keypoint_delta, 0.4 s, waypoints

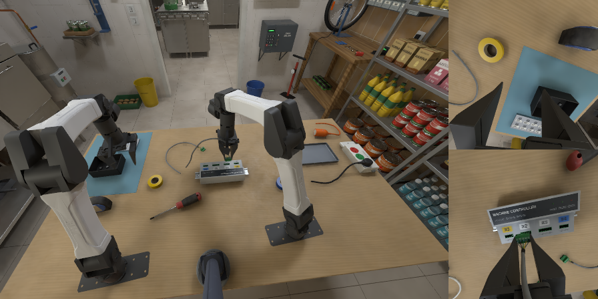R 16 547 454, 0 99 -11, -99 -1 -11, 25. L -398 536 409, 1 100 -3, -97 0 -24, 75. Camera 644, 0 74 67, 100 0 0

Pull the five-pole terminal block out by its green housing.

R509464484484501501505500503 L500500500
